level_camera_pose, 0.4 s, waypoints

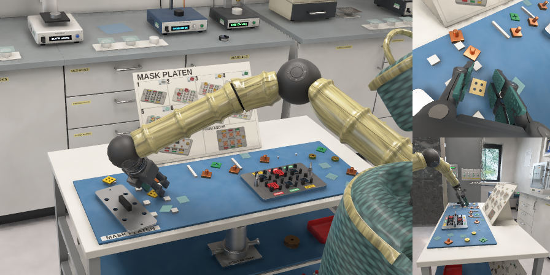R -97 925 1467, 32 77 55, 86 0 -51, 39. Camera 963, 3 46 89, 100 -6 0
R476731617532577555586500449039

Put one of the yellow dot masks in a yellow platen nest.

R476732617532577556586501450020
